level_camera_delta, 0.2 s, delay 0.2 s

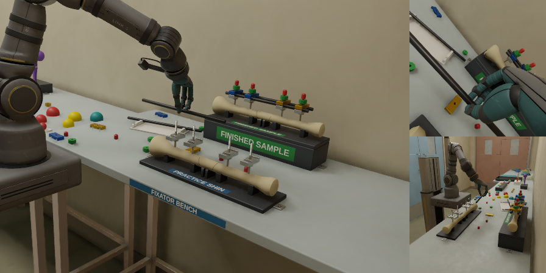R -46 280 1107, 0 100 1, 51 0 86, 6, tips 13 30 104, 20 49 105, 5 48 105. Base. Camera 423, 2 31 95, 100 -7 0

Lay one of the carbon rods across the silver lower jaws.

R541476404500509499494t501509497i499496499m500495498 B500500500
